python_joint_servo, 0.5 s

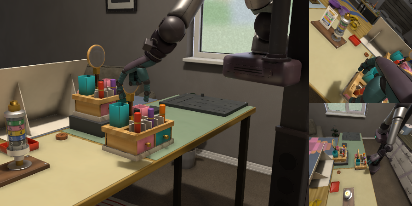R joints -85 42 -1 99 -64 36 113, 205 516 220, 2 0 -100, 91 41 2, 68, tips 15 5 125, 24 88 125, 6 89 125, -10 40 66, -21 39 59. Torso joints 843. Base. Camera -610 1138 452, 73 -64 -24, -65 -76 1
arm.servo_j([-1.492, 0.735, -0.021, 1.728, -1.109, 0.632, 1.970])
arm.gripper.move(0.068)
arm.move_thumb(0.015, 0.005, 0.125)
arm.move_index(0.024, 0.088, 0.125)
arm.move_middle(0.006, 0.089, 0.125)
arm.move_ring(-0.010, 0.040, 0.066)
arm.move_little(-0.021, 0.039, 0.059)
torso.move(0.843)
base.move(0.000, 0.000, 0.000)

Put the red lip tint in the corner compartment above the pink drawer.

finish()
